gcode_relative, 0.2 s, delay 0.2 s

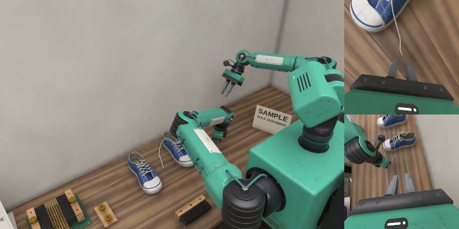R 690 -303 273, 2 57 -82, 100 -2 1, 20. L 598 -152 54, 16 14 -98, 68 -74 0, 22. Base. Camera -200 650 1073, 67 -46 -59, -58 -81 -3

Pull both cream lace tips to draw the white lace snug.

T1 G91 G1 X-11.1 Y24.5 Z-19.3 A0.4 B-0.3 C-2.1 S38.7
T2 G91 G1 X-3.8 Y40.1 Z17.2 A-0.1 B-0.1 C-8.1 S21.7
